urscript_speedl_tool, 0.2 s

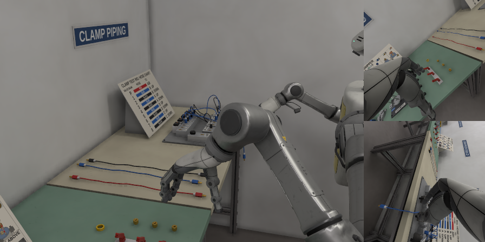R 345 528 1555, -52 70 49, -69 0 -72, 13, tips 15 30 134, 16 71 136, 7 47 80, -11 43 71. L 24 417 679, 0 100 0, 89 0 -45, 104, tips 9 10 133, 25 -112 135, 7 -113 135, -11 -113 131. Base. Camera 1469, 0 32 95, 100 1 0

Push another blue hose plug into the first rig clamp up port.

speedl(in_tool([0.149, -0.027, 0.169, -0.11, 0.00, -0.10]), a=5) # right
rq_move(225) # right
set_thumb([0.000, 0.000, 0.000]) # right
set_index([0.000, 0.000, 0.000]) # right
set_middle([0.000, 0.000, 0.000]) # right
set_ring([0.000, 0.000, 0.000]) # right
speedl(in_tool([0.000, 0.000, 0.000, 0.00, 0.00, 0.00]), a=5) # left
rq_move(0) # left
set_thumb([0.000, 0.000, 0.000]) # left
set_index([0.000, 0.000, 0.000]) # left
set_middle([0.000, 0.000, 0.000]) # left
set_ring([0.000, 0.000, 0.000]) # left
set_base([0.000, 0.000, 0.00])
